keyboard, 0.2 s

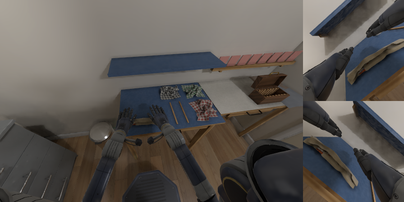R 29 593 336, -13 92 38, -30 -40 87, 29, tips 55 104 74, 27 143 97, 4 154 102, -18 145 98, -40 122 86. L -139 589 310, 2 92 40, -2 40 -92, 29, tips 55 -104 74, 27 -143 97, 5 -153 102, -18 -145 97, -40 -123 85. Base. Head -9 49. Camera 1443, 0 75 66, 100 0 0

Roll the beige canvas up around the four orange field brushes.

R> a3 f12 s12 i3 q1 j1 x1 thumb 1 0 -1 little 0 -1 2 L> d1 f13 s10 i3 e1 x1
